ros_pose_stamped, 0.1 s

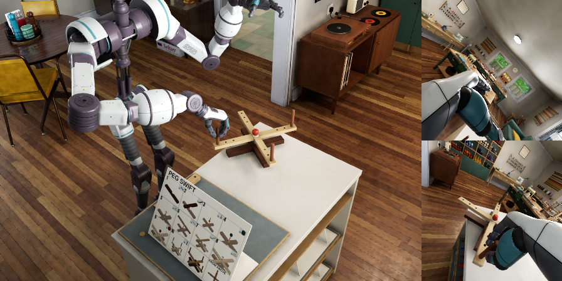R 596 26 157, 0 1 -100, 52 85 1, 9, tips 21 41 153, 34 74 155, 9 67 154. L 518 488 562, 68 -72 -12, -73 -68 -2, 119, tips 21 14 152, 30 -130 154, 6 -130 154. Base. Camera 1613 -1044 1329, -54 55 -64, 74 67 -6
right_pose: {position: {x: 0.5956, y: 0.0260, z: 0.1566}, orientation: {x: 0.272, y: 0.962, z: 0.004, w: 0.000}}
right_gripper: {position: 0.0088}
right_thumb: {thumb_x: 0.0211, thumb_y: 0.0414, thumb_z: 0.1528}
right_index: {index_x: 0.0339, index_y: 0.0739, index_z: 0.1552}
right_middle: {middle_x: 0.0089, middle_y: 0.0673, middle_z: 0.1545}
left_pose: {position: {x: 0.5185, y: 0.4881, z: 0.5616}, orientation: {x: 0.684, y: -0.305, z: 0.612, w: 0.255}}
left_gripper: {position: 0.1190}
left_thumb: {thumb_x: 0.0214, thumb_y: 0.0135, thumb_z: 0.1519}
left_index: {index_x: 0.0299, index_y: -0.1296, index_z: 0.1536}
left_middle: {middle_x: 0.0058, middle_y: -0.1301, middle_z: 0.1545}
base: {forward: 0.0000, left: 0.0000, turn_left: 0.000}

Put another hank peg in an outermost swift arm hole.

right_pose: {position: {x: 0.5956, y: 0.0260, z: 0.1716}, orientation: {x: 0.272, y: 0.962, z: 0.004, w: 0.000}}
right_gripper: {position: 0.0272}
right_thumb: {thumb_x: 0.0211, thumb_y: 0.0314, thumb_z: 0.1528}
right_index: {index_x: 0.0338, index_y: 0.0838, index_z: 0.1542}
right_middle: {middle_x: 0.0089, middle_y: 0.0833, middle_z: 0.1535}
left_pose: {position: {x: 0.5184, y: 0.4881, z: 0.5616}, orientation: {x: 0.684, y: -0.305, z: 0.612, w: 0.255}}
base: {forward: 0.0000, left: -0.0001, turn_left: 0.000}
